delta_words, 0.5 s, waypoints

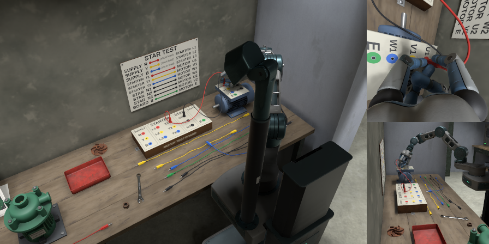R 184 1071 1518, -47 82 32, 7 -32 94, 0, tips 0 -16 157, 26 0 161, 0 -23 98, 9 0 139. Base. Camera 2006, -4 67 74, 100 7 0

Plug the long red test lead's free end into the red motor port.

R left 1 down 3 near 4 cw 17i486500495m500500500r503500498 B500500500
